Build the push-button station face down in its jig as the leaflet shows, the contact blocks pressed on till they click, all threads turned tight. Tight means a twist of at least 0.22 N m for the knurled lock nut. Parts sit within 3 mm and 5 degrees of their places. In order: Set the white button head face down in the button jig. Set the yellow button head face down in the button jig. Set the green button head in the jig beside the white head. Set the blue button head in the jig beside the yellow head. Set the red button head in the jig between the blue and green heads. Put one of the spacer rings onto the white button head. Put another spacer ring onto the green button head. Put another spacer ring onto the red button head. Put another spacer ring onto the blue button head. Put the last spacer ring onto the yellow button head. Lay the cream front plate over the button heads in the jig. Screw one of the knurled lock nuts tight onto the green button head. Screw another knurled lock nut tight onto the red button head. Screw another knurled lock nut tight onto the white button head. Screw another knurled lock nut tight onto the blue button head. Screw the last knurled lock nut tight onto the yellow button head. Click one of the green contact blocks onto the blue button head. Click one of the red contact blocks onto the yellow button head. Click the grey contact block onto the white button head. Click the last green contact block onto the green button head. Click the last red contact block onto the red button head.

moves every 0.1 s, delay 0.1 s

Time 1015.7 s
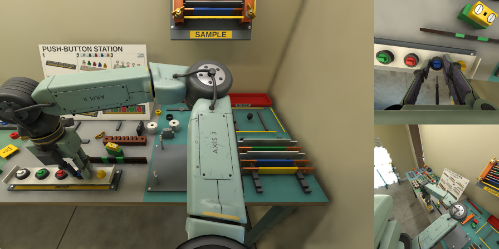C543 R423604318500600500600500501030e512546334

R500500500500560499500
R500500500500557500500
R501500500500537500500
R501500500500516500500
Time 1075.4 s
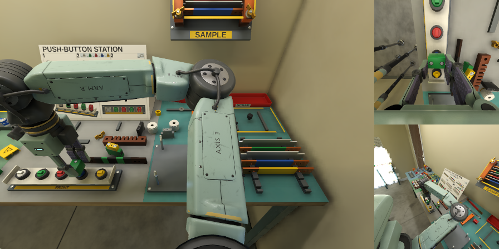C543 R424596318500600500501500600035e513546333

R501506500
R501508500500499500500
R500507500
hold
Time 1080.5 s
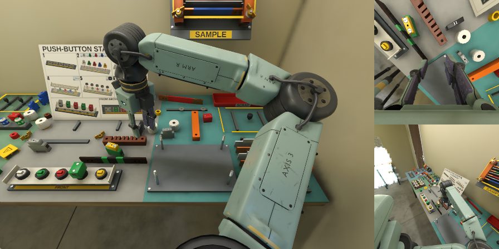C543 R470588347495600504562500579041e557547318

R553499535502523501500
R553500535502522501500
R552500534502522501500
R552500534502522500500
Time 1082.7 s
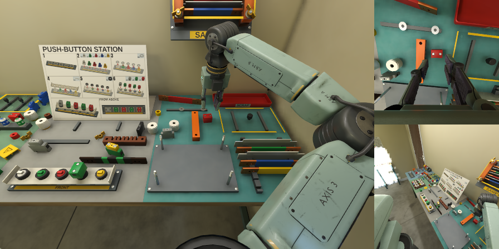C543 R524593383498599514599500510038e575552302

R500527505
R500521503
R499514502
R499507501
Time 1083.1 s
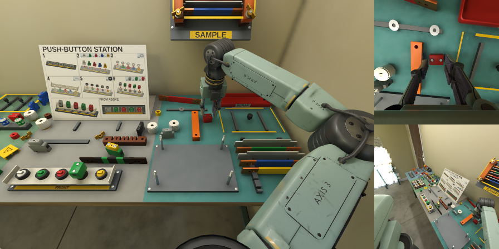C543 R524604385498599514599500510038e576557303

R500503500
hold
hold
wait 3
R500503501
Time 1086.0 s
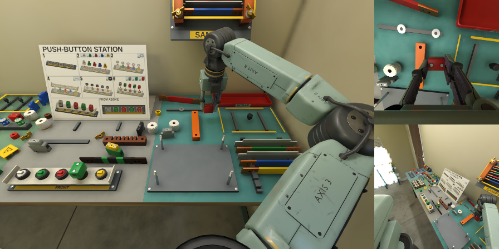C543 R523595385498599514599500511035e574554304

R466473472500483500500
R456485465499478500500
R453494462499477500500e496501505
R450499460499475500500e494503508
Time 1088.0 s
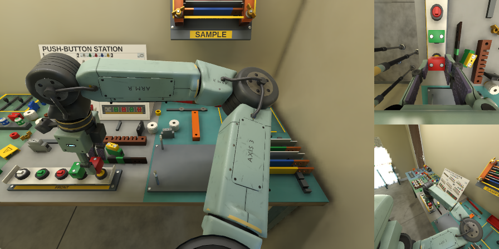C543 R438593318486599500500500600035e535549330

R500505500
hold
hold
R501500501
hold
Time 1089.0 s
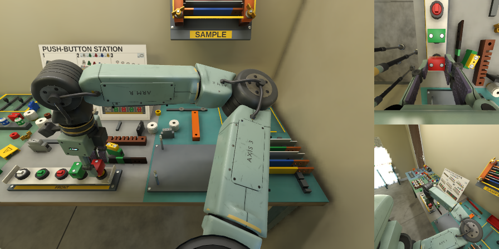C543 R438596318486599500500500600035e535550330

R500507500
R500505500
hold
hold
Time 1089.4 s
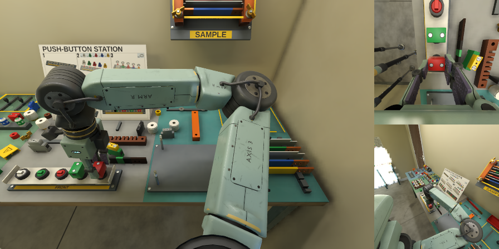C543 R438599318486599500500500600035e535552331

R500504500
R500507500
R500510500
R500513500
R500515501
R500517501
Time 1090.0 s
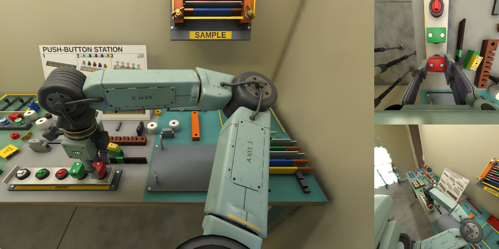C543 R438599318486599500501500600035e535552331

hold
hold
hold
R500512501
R500508501
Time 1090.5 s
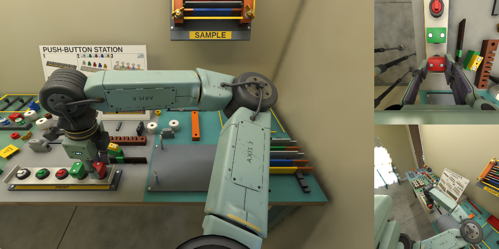C543 R438599318485599500501500600035e535552331

R500503501
R500499500
R500497500
hold
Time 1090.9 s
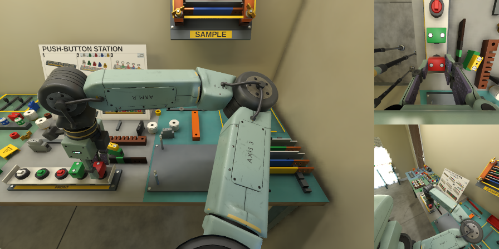C543 R438599318485599500501500600035e535552331

R500497500
hold
hold
hold
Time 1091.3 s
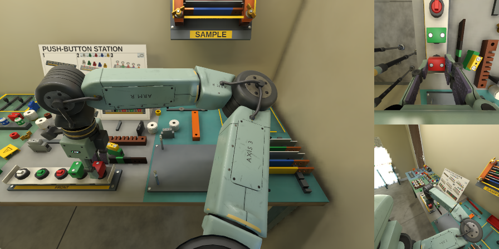C543 R438598318486599500500500600035e535551331

hold
R501501500
R501502500
R501503500
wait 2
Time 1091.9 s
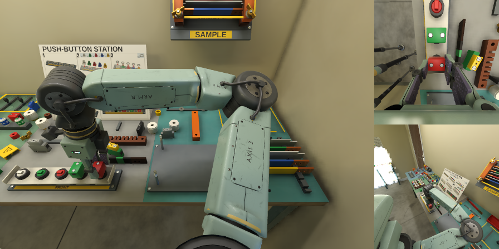C543 R438599318486599500501500600035e535552331

hold
R500500500500499499510
R500500500500499499509
hold
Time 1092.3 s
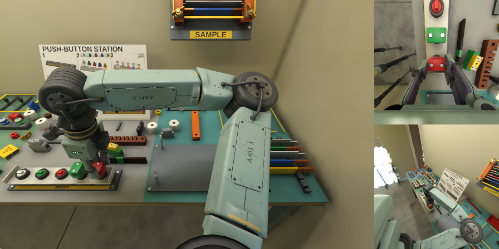C543 R438599318485599500500500600037e535552331

R500500500
R500499500
R501495500
R502489500
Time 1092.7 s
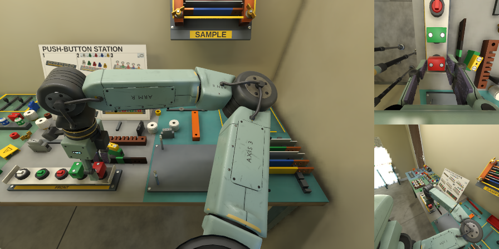C543 R438599318486599500500500600044e535552331

R503477500
R504467500
R505461500
R505464500500498500500
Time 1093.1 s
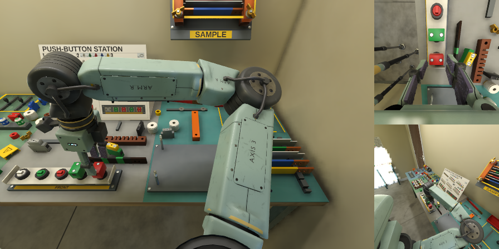C543 R439590318486599500500500600044e536548329

R504473501500491500500
R501486500500483500500
R499499500500472500500e490518510
R497507500500463500500e488523512
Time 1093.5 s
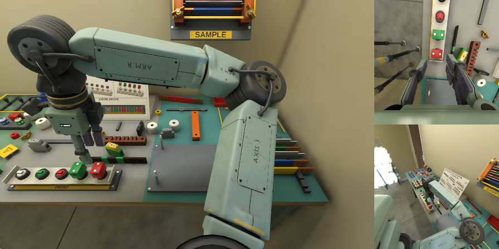C543 R441579318486599498488500599044e535545328

R496513500500456500500e489514508
R495514499500452500500e491504504
R496511499500457500500e492500502
R497509499500465500500e490506504
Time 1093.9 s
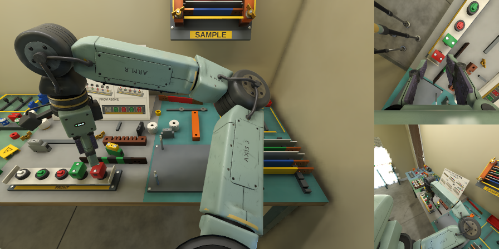C543 R439583318489599491435500576044e531551332

R498507500500475500500e492507504
R499505500500484500500e497499501
R500502500500492500500e501491497
R500500500500496500500e503489496
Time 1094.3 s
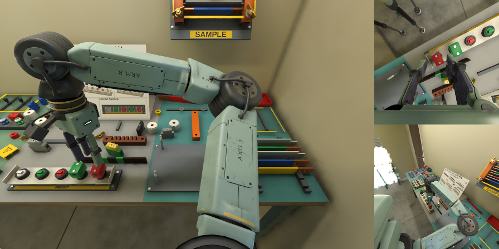C543 R438586318494599487411500545044e528552333

hold
hold
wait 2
B500501500
B499503500
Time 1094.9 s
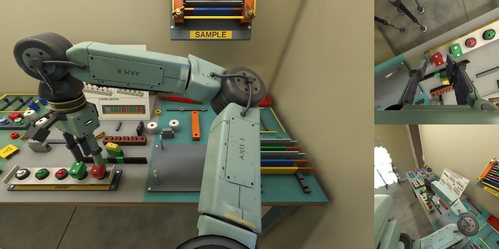C543 R438586318494599487409500542044e529550332

B498506500
B497508500
B497510500
B496512500
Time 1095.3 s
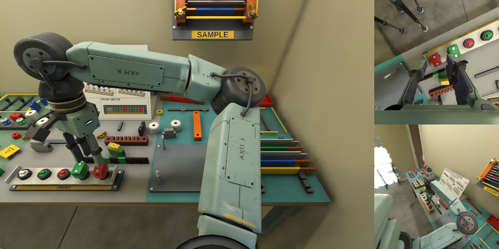C543 R438586318494599487409500542044e529550332

B495515500
B494517500
B494519500
B493521500
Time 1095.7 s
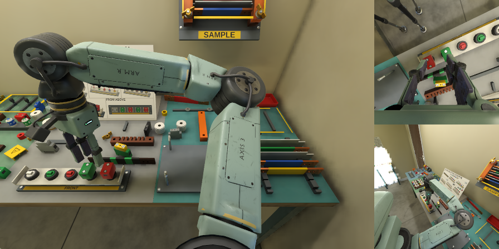C543 R438586318494599487409500542044e529550332

B492523500
B491526500
B491528500
B491530500
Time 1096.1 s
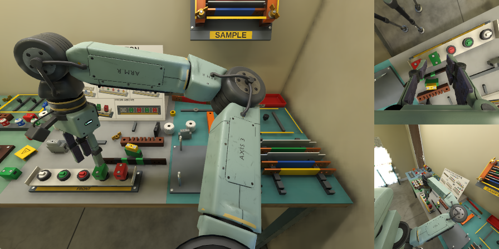C543 R438586318494599487409500542044e529550332

B490531500
B489532500
B488535500
B488537500
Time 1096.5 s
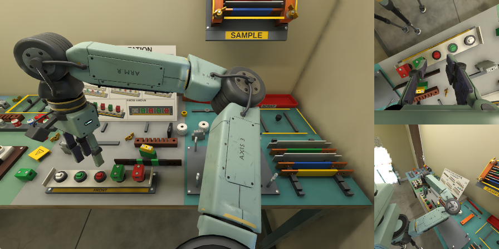C543 R438586318494599487409500542044e528550332

B488538500
B488539500
B487541500
R499501500 B486542500
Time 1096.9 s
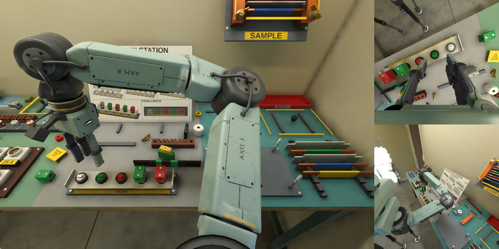C543 R438586318494599487409500542044e528550332

B486543500
B485544500
B485545500
B485546500
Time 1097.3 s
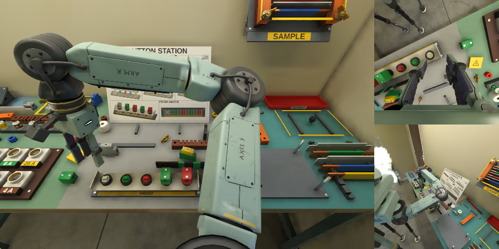C543 R438586318494599487409500542044e529550332

B485547500
B484548500
B484548500
B484549500
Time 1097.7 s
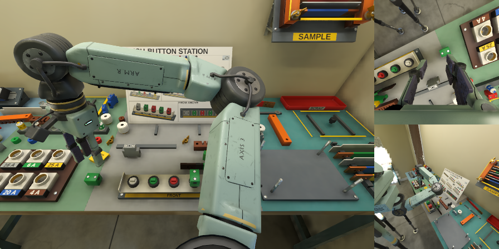C543 R438586318494599487409500542044e529550332

B484549500
B484550500
B484549500
B483550500
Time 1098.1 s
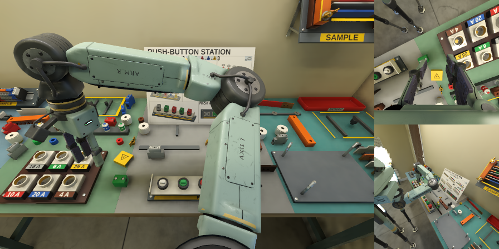C543 R438586318494599487409500542044e526550332

B484549500
B484548500
B484548500
B484549500
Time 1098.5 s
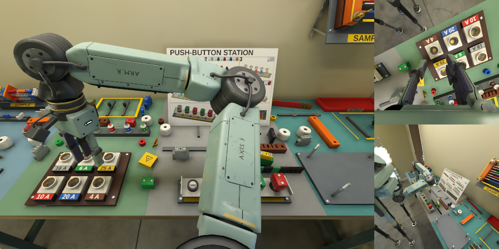C543 R438586318494599487409500542044e526550332

B485548501
B485547500
B485546500
B485545500
